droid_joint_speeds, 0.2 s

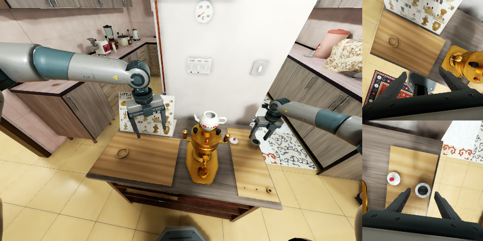R joints 75 60 -91 77 -94 75 -154, 628 -529 892, 0 0 -100, -15 -99 0, 80. L joints 111 31 -107 116 -77 78 -77, 521 114 1107, 0 0 -100, 38 -93 0, 108. Torso joints 791. Camera 139 -5 1521, 73 -3 -68, -4 -100 0

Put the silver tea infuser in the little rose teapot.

[-0.11, -0.03, -0.01, -0.08, -0.02, -0.12, -0.03, 0.37, 0.00, 0.00, 0.00, 0.00, 0.00, 0.00, 0.00, 0.16, 0.000]
